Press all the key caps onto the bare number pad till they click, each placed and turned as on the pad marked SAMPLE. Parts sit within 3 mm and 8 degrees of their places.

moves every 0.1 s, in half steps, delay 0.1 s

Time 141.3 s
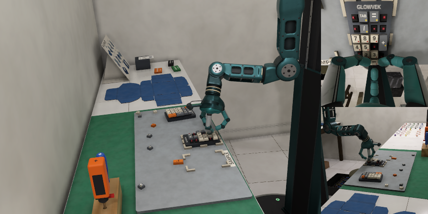C523 R542653537500600500543500590018t500483636i515509637m485509636e615594541

Rt500504500i496498500m504497500
Rt500504500i496498500m504498500
Rt500501499i498499499m502499499
Rt500503498i496497497m504497497
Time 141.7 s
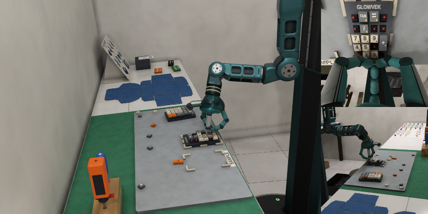C523 R542653537500600500543500590007t500488636i510506636m490506637e615594541

Rt500501500i499500500m501499500
Rt500502499i497498498m503498498
R499502497t500503498i496498497m504497497
R498504499t500500501i501501501m499501501
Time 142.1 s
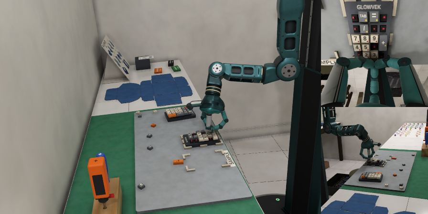C523 R542653537500600500543500590002t500490635i508505635m492504635e615594541

R500506500
R500510500
R502514501
R500514500
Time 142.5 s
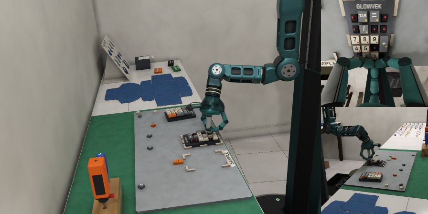C523 R542655537500600500543500590003t500490636i509505636m491505636e615594541

R500516500
R500516500501500498500i500500501
Rt500499501
Rt500501500i498499499m502499499
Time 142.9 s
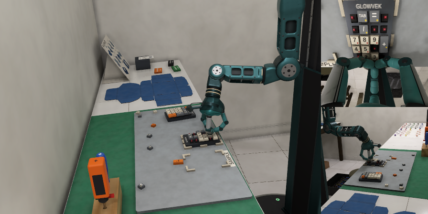C523 R542656537499600500543500590003t500490635i509505635m491505635e615594541

Rt500503498i495497497m505497497
R500510500t500504498m506497496
R495496496501494498500
R483478488501486498500m504497499
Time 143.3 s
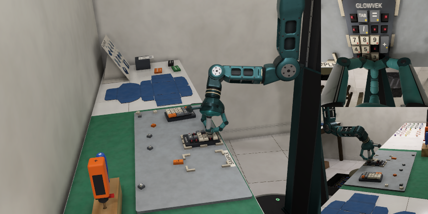C523 R542656536500600500543500590000t500492634i506504633m493504634e615594541

R462460474500474500500t500499501i501500500m501500500
R445450462500462500500t500492502i507504502m494503502
R434454454498454499500t500488502i511506503m490506502
R430462450498452499500m490506502
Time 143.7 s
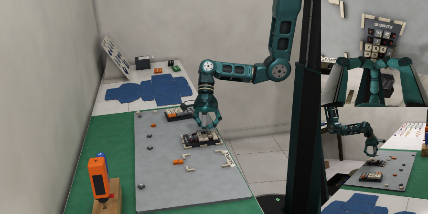C523 R534648530500600501523499597006t500488635i510506635m491505635e606594543

R442476459498458499500
R457488470500468500500t500498500
R480496485500484500500
hold
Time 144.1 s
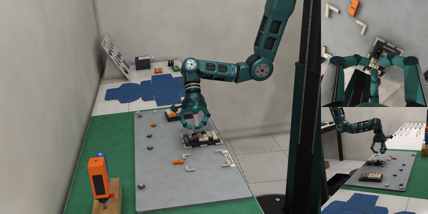C523 R523644523500600501496499600024t500480636i517510637m482510637e589591542

hold
R500500500
hold
B501500495
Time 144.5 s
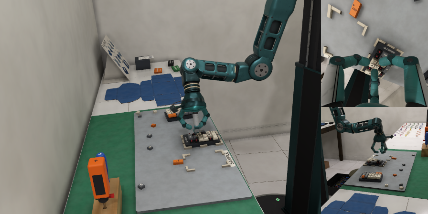C523 R523643522500600500496500600024t500480636i517510637m482510637e588591542

B503500486
B504500475
R499500502 B506500464
R499500504 B508500454
